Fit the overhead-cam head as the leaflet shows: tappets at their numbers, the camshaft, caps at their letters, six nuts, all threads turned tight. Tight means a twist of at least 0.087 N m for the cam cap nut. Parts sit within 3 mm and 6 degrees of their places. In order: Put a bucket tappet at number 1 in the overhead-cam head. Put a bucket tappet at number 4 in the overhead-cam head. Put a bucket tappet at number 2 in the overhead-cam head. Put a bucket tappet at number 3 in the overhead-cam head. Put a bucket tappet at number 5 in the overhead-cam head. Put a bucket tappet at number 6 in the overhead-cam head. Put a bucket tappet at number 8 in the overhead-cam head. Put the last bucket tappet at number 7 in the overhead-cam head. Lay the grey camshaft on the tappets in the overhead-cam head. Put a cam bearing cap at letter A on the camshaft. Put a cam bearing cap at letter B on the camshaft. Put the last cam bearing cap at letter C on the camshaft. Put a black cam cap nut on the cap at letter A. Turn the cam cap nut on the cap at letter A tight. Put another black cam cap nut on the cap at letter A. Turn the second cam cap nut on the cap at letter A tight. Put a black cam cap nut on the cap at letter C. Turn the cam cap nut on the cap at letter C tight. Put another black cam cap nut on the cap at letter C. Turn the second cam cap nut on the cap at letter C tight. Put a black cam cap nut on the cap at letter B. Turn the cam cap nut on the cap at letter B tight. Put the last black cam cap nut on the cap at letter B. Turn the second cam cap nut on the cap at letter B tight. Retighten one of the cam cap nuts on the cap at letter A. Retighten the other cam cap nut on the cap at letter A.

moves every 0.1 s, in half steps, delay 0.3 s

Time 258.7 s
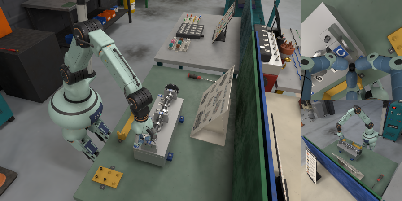C542 R486693397502600500404501472014t500485632i513507632m487508632e432588452

R500500500500380500500
R500500500500380500500
R500500500500380500500
R500500500500382500500
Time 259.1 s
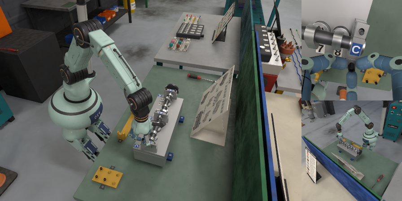C542 R486693397501600499452500413016t500484633i514508633m486508632e432588452

R500500500499382501500
R500500500499380501500
R500500500500380500500
R500500500500382500500
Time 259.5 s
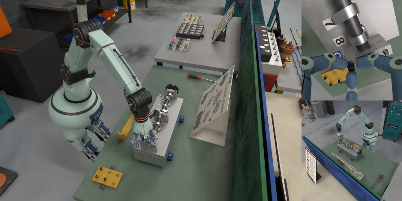C542 R486693397501600500548499412016t500484633i514508633m486508632e432588451

R500500500500380500500
R500500500499382501500
R500500500499380501500
R500500500500382500500
